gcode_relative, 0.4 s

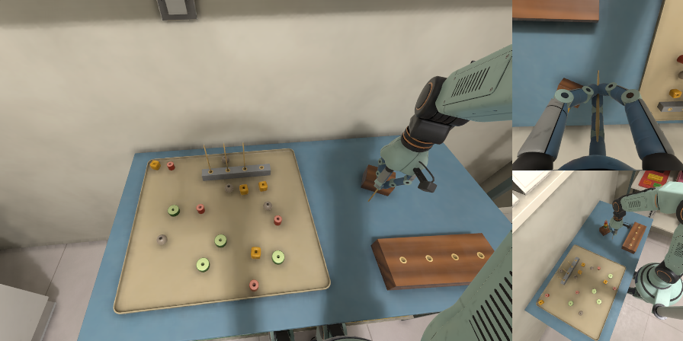R 356 -168 974, 0 1 -100, 53 85 1, 0, tips 0 -7 146, 7 4 146, -8 4 146. Base. Camera 50 202 1469, 61 -7 -79, -11 -99 0

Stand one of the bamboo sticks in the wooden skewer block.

G91 G1 X-54.5 Y-80.8 Z-5.9
